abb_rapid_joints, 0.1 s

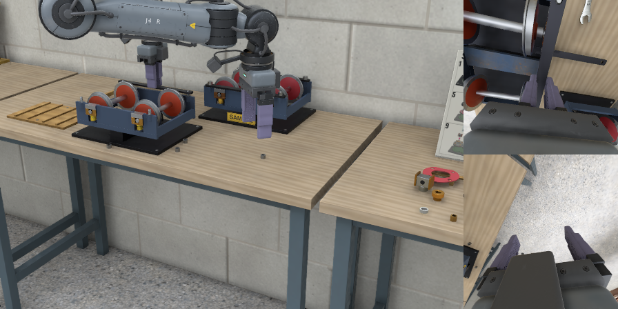R joints -50 1 -1 137 2 -87 -1, 160 -247 210, 0 0 -100, 0 -100 0, 94. L joints 19 86 -109 121 0 -35 47, 46 401 131, 0 0 -100, 70 72 0, 19. Torso joints 697. Base. Camera -216 -1363 638, 26 88 -39, 96 -28 0
T_ROB_R: MoveAbsJ [-50.1,0.6,-0.7,137.2,2.3,-87.1,-1.2], vmax, fine, tool0;
T_ROB_R: g_MoveTo 94.0;
T_ROB_L: MoveAbsJ [19.4,85.8,-109.1,120.8,-0.3,-34.5,47.2], vmax, fine, tool0;
T_ROB_L: g_MoveTo 18.9;
Set_torso [696.8];
Set_base [0.0,0.0,0.0];

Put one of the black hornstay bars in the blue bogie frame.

T_ROB_L: MoveAbsJ [19.1,84.6,-109.1,119.5,0.0,-34.4,47.5], vmax, fine, tool0;
T_ROB_L: g_MoveTo 9.7;
